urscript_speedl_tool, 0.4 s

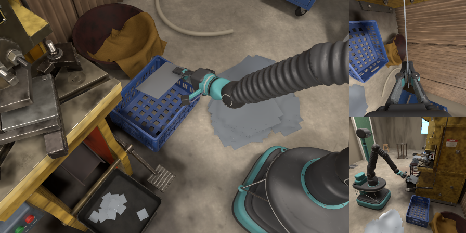R 45 767 570, -67 40 62, -30 -91 27, 0. Camera 1332, 4 89 46, 100 -4 0

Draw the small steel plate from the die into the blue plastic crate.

speedl(in_tool([-0.085, -0.147, 0.230, 0.39, 0.01, 0.01]), a=5)
rq_move(255)
